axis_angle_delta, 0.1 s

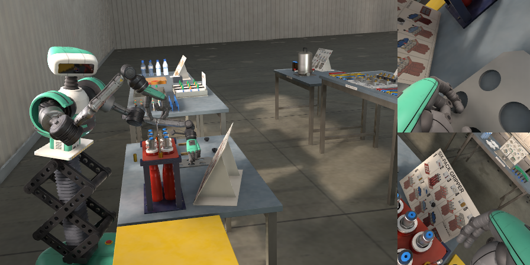R 565 -289 410, 0 -1 -100, 84 54 -1, 32, tips 15 23 124, 23 70 125, 7 70 126, -10 40 66, -22 39 60. L 582 252 -3, 0 0 -100, -30 95 0, 12, tips 16 -27 107, 18 -63 109, 6 -45 63, -10 -42 56, -22 -41 51. Base. Camera 1014 -1834 799, -17 94 -28, 99 16 -5

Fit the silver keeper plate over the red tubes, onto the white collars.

right position: 0.1 0.0 0.0; gripper: 3.2; thumb: 0.0 0.0 0.0; middle: 0.0 0.0 0.0; ring: 0.0 0.0 0.0; little: 0.0 0.0 0.0
left position: 0.0 0.0 0.2; rotation: -0.46 -0.11 0.88 0.2; gripper: 0.0; thumb: 0.3 -2.2 -1.2; index: 0.5 2.2 -1.5; middle: 0.0 0.0 0.0; ring: 0.0 -0.1 -0.1; little: 0.0 0.0 -0.1
base: 0.0 0.0 0.0
